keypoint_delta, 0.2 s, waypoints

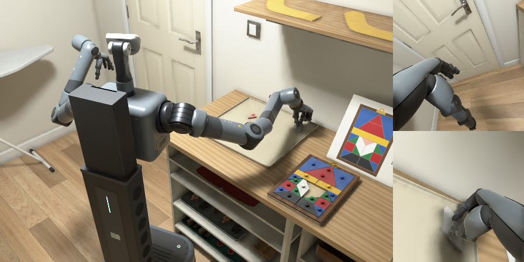R 489 1073 1603, 0 100 0, 87 0 50, 2, tips 16 32 124, 24 56 125, 6 44 74, -13 40 66. L -508 877 1826, 0 100 0, -42 0 -91, 96, tips 17 13 122, 29 -106 123, 6 -107 125, -18 -107 121. Base. Camera 1105, -2 57 82, 100 3 0

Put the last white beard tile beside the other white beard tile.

R500495500503500502495500498t501505499i500496498m500500498r500500498 L500500500 B500500500
